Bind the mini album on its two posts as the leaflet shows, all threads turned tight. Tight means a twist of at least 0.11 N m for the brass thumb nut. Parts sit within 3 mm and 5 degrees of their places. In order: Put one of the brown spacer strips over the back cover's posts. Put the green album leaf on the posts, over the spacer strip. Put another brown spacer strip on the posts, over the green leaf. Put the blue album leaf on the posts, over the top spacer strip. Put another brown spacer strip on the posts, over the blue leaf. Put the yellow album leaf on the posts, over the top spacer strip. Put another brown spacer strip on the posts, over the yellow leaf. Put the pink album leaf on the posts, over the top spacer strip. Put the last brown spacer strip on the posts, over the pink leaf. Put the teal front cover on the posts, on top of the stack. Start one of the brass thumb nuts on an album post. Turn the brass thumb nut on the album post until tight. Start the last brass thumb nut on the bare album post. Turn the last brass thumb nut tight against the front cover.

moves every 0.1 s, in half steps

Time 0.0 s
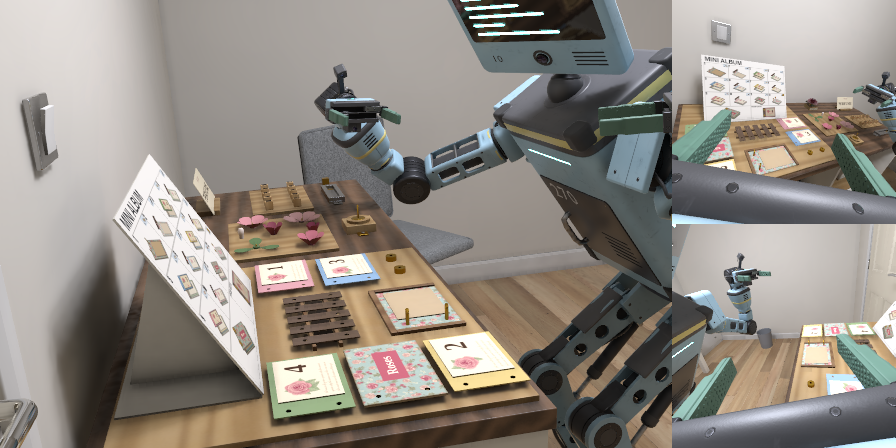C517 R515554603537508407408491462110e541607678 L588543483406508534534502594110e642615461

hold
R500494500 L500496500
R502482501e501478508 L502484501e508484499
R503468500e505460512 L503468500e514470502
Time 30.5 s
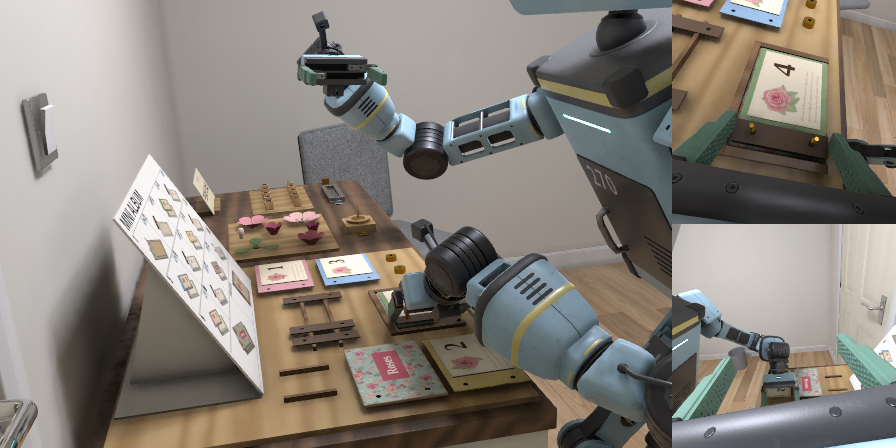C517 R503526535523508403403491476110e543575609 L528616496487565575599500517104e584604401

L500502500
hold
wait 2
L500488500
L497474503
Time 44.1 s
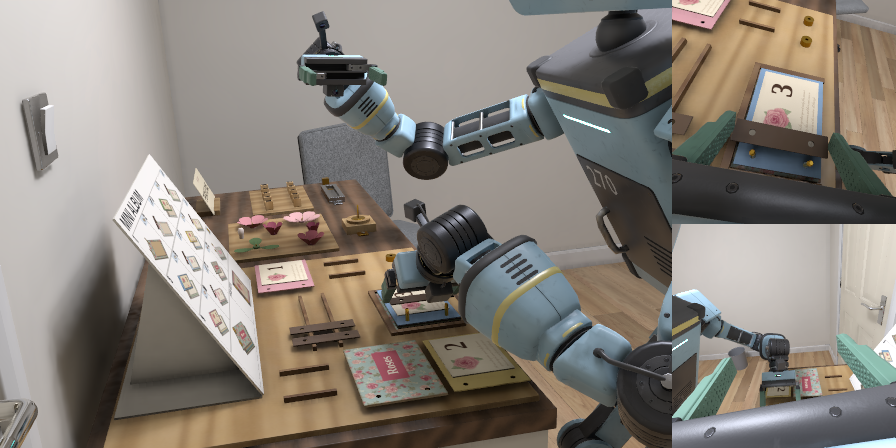C517 R503526535523508403403491476110e543575609 L526609500487565575599500517101e578602404

L508502481
L509502479
L506504484
L502506491
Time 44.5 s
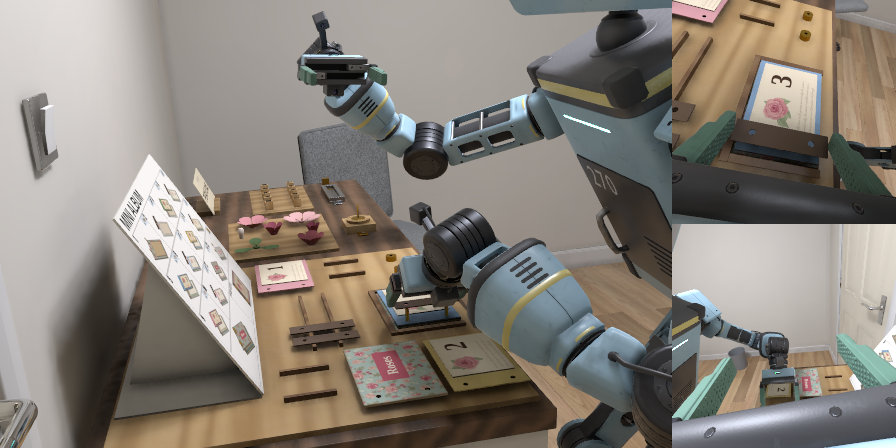C517 R504526535523508403403491476110e543575609 L527610496487565575599500517101e581602401

L501506498
L500508500
L500510500
L500510500
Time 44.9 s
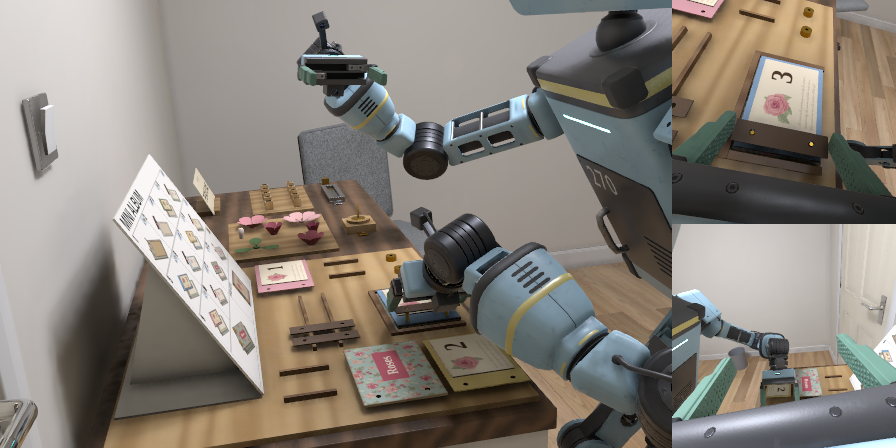C517 R503526535523508403403491476110e543575609 L527611496487565575599500517101e582602401

L500510500
L500508500
L500506500
L500504500
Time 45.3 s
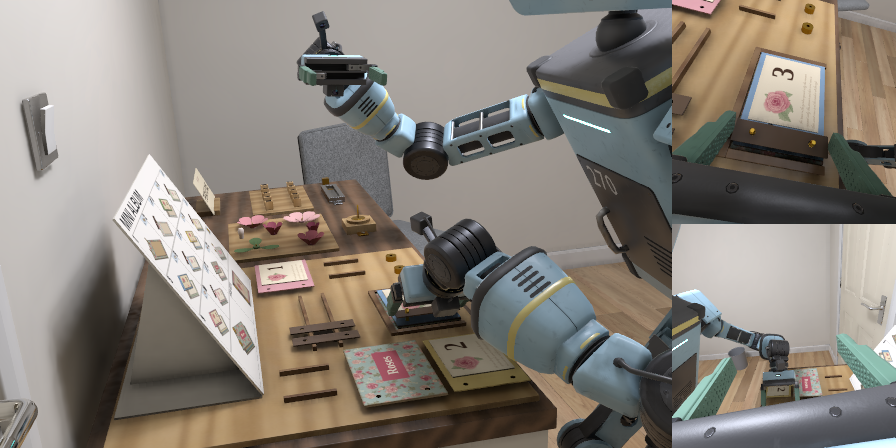C517 R503526535523508403403491476110e543575609 L527613496487565575599500517101e583603401

hold
hold
hold
L500504500
L500510500
